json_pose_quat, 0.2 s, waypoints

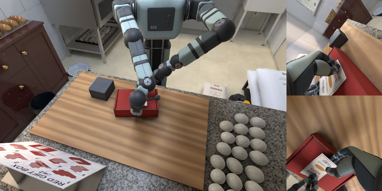R 499 -114 861, -88 0 -47, 47 -16 -87, 24, tips 12 22 104, 18 57 106, 3 60 106, -11 57 102. L 393 -111 847, 7 -18 -98, 1 98 -18, 0, tips 11 -40 103, 18 -44 105, 3 -42 105, -10 -42 102. Base. Camera 1022 -69 1514, -67 -3 -75, -2 100 -2
{"right": {"position": [0.499, -0.114, 0.861], "rotation": [0.332, -0.653, -0.556, 0.393], "gripper": 0.024, "thumb": [0.012, 0.022, 0.104], "index": [0.018, 0.057, 0.106], "middle": [0.003, 0.060, 0.106], "ring": [-0.011, 0.057, 0.102]}, "left": {"position": [0.393, -0.111, 0.847], "rotation": [0.035, 0.001, 0.995, -0.091], "gripper": 0.000, "thumb": [0.011, -0.040, 0.103], "index": [0.018, -0.044, 0.105], "middle": [0.003, -0.042, 0.105], "ring": [-0.010, -0.042, 0.102]}, "base": [0.000, 0.000, 0.000]}

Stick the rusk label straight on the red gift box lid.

{"right": {"position": [0.525, -0.117, 0.877], "rotation": [0.283, -0.652, -0.620, 0.331], "gripper": 0.023, "thumb": [0.013, 0.021, 0.104], "middle": [0.003, 0.058, 0.105], "ring": [-0.011, 0.056, 0.102]}, "left": {"position": [0.392, -0.108, 0.840], "rotation": [0.032, -0.001, 0.996, -0.086], "thumb": [0.014, -0.050, 0.099], "index": [0.017, -0.036, 0.102], "middle": [0.003, -0.038, 0.103], "ring": [-0.010, -0.043, 0.102]}}
